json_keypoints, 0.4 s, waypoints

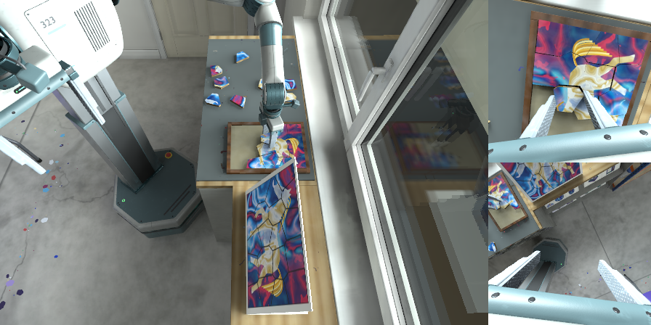R 458 -251 561, 0 0 -100, 0 -100 0, 128. L 601 298 43, 1 0 -100, 81 -59 0, 61. Base. Camera 905 -302 1004, -29 40 -87, 81 58 0
{"right": {"points": [458.3, -251.4, 680.9, 458.0, -177.4, 561.0, 458.0, -325.4, 560.9]}, "left": {"points": [600.6, 298.1, 162.6, 633.9, 274.3, 42.8, 568.4, 321.8, 42.4]}, "base": [0.0, 0.0, 0.000]}

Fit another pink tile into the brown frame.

{"left": {"points": [604.6, 297.7, 160.6, 633.8, 276.7, 40.7, 576.3, 318.5, 40.4]}}
